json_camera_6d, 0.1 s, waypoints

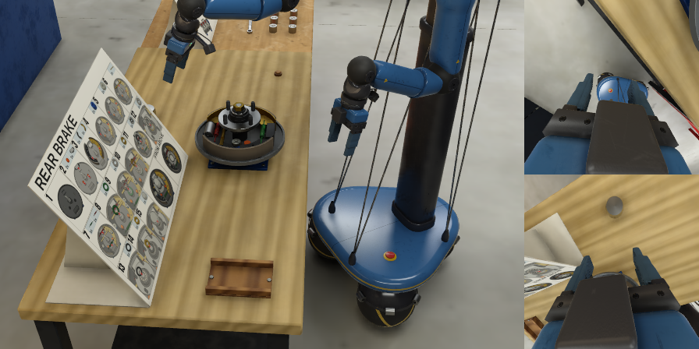R -252 -299 1914, -29 67 68, 32 -60 73, 74. L 217 -83 1832, -17 83 53, -51 -54 67, 65. Base. Camera 2038, -1 -78 -63
{"right": {"position": [-0.252, -0.299, 1.914], "rotation": [-0.902, -0.430, 0.048, 0.325, -0.600, 0.731], "gripper": 0.074}, "left": {"position": [0.217, -0.083, 1.832], "rotation": [-0.842, 0.158, -0.516, -0.511, -0.539, 0.670], "gripper": 0.065}, "base": [0.000, 0.000, 0.000]}

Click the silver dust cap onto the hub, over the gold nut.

{"right": {"position": [-0.352, -0.330, 1.954], "rotation": [-0.880, -0.308, -0.361, -0.101, -0.621, 0.777], "gripper": 0.074}, "left": {"position": [0.218, -0.083, 1.832], "rotation": [-0.846, 0.153, -0.511, -0.505, -0.537, 0.676], "gripper": 0.065}, "base": [0.000, 0.000, 0.000]}
